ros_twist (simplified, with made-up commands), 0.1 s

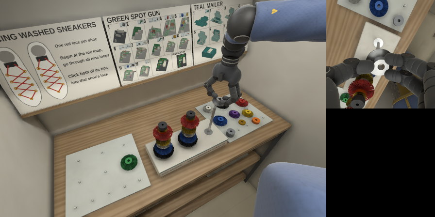R 642 -12 1077, 0 -1 -100, -57 -82 1, 16, tips 0 -22 158, 15 16 160, -15 18 160. Base. Camera 65 141 1542, 72 13 -68, 15 -99 -2

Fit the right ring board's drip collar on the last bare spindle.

twist: {linear: {x: -0.064, y: 0.103, z: 0.016}, angular: {x: 0.00, y: 0.00, z: 0.00}}
gripper: {position: 0.001}
thumb: {thumb_x: 0.000, thumb_y: 0.000, thumb_z: 0.000}
index: {index_x: 0.000, index_y: 0.000, index_z: 0.000}
middle: {middle_x: 0.000, middle_y: 0.000, middle_z: 0.000}
cmd_vel: {linear: {x: 0.000, y: 0.000}, angular: {z: 0.00}}
